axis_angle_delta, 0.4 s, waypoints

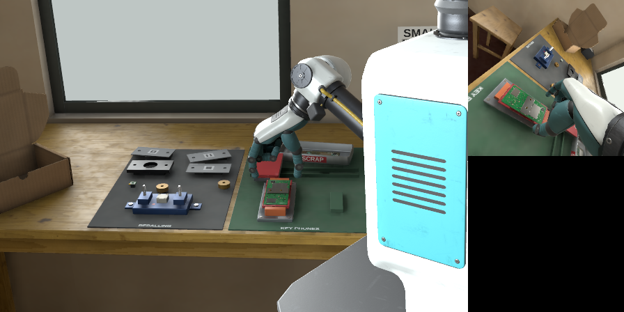R 572 -342 847, 4 -8 -100, 80 60 -2, 47, tips 15 4 125, 15 88 126, 6 44 74, -10 40 66, -21 39 60. Base. Camera -292 617 1429, 66 -64 -39, -71 -70 -5

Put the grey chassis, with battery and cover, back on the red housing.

position: 3.7 -3.1 -0.2; rotation: -0.77 -0.63 -0.01 8.8; gripper: 4.0; thumb: 0.0 0.4 -0.1; index: 0.0 -0.4 0.0; middle: 0.0 0.0 -0.1; ring: 0.0 0.0 0.0; little: 0.0 0.0 0.0
base: 0.0 0.0 0.0
